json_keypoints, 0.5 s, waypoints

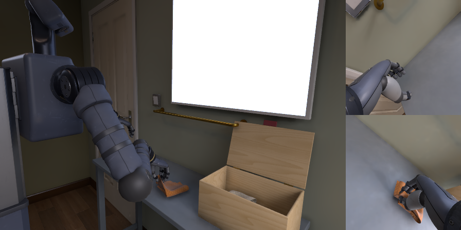R 436 -189 43, 4 0 -100, 99 -14 4, 0, tips 16 43 122, 21 58 125, 4 58 125, -13 54 122, -28 56 110. L 580 240 153, 6 -2 -100, -94 34 -7, 51, tips 15 -14 124, 21 -80 126, 4 -80 126, -13 -80 121, -28 -82 109. Camera -224 -815 506, 77 62 -15, 63 -77 1
{"right": {"points": [431.3, -188.5, 163.1, 425.8, -187.6, 42.8, 445.6, -190.5, 43.5], "thumb": [15.8, 43.0, 122.2], "index": [20.6, 58.1, 125.1], "middle": [3.7, 57.7, 124.7], "ring": [-12.6, 54.2, 121.7], "little": [-27.9, 56.1, 109.6]}, "left": {"points": [572.8, 242.9, 273.1, 546.9, 252.4, 151.0, 613.5, 228.2, 155.7], "thumb": [14.9, -13.9, 124.4], "index": [21.0, -79.8, 125.6], "middle": [4.1, -79.9, 125.8], "ring": [-13.0, -80.1, 121.3], "little": [-27.8, -82.5, 109.1]}}

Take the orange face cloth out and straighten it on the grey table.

{"right": {"points": [432.2, -184.9, 170.9, 426.7, -184.0, 50.6, 446.5, -186.9, 51.3], "thumb": [16.7, 51.3, 119.3], "index": [20.6, 50.2, 123.1], "middle": [4.4, 53.4, 124.0], "ring": [-12.6, 52.2, 121.7], "little": [-27.9, 55.1, 109.6]}, "left": {"points": [572.8, 242.7, 273.1, 546.9, 252.2, 151.0, 613.4, 228.1, 155.6], "thumb": [15.0, -14.2, 124.4], "index": [20.9, -79.3, 125.6], "middle": [4.1, -80.0, 125.8], "ring": [-12.9, -79.5, 121.3], "little": [-27.8, -82.7, 109.0]}}
